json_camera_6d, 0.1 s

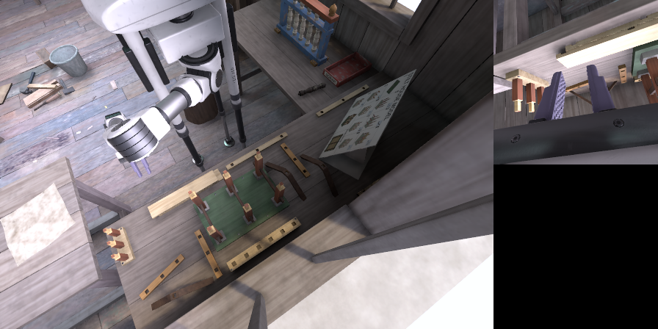R -428 34 942, 27 87 41, 94 -34 9, 28. Base. Camera 956, -6 -43 -90
{"arm": {"position": [-0.428, 0.034, 0.942], "rotation": [-0.219, -0.363, 0.906, 0.937, -0.338, 0.091], "gripper": 0.028}, "base": [0.000, 0.000, 0.000]}

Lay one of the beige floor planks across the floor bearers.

{"arm": {"position": [-0.417, 0.035, 0.942], "rotation": [-0.304, -0.354, 0.884, 0.906, -0.393, 0.155], "gripper": 0.068}, "base": [0.000, 0.000, 0.000]}
